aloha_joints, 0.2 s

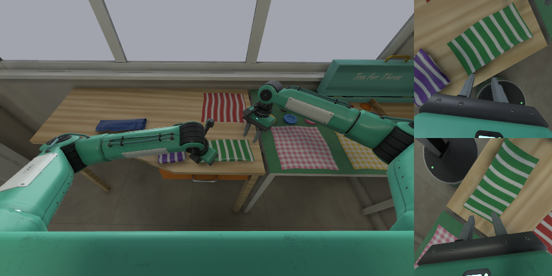R joints 68 41 -79 93 88 -87 -85, 574 -189 833, -19 17 -97, 70 71 -2, 40. L joints 59 26 -81 117 50 -85 48, 472 0 821, 22 -20 -95, -64 -77 1, 39. Torso joints 612. Base. Head 0 52. Camera 131 -1 1396, 61 0 -79, 0 -100 0
[1.024, 0.457, -1.418, 2.048, 0.868, -1.484, 0.829, 0.36, 1.188, 0.719, -1.375, 1.630, 1.540, -1.517, -1.483, 0.36, 0.612, 0.000, 0.000, 0.000, -0.002, 0.907]

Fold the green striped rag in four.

[1.011, 0.408, -1.406, 2.025, 0.836, -1.552, 0.971, 0.39, 1.212, 0.645, -1.387, 1.532, 1.543, -1.563, -1.666, 0.39, 0.612, 0.000, 0.000, 0.000, -0.002, 0.907]
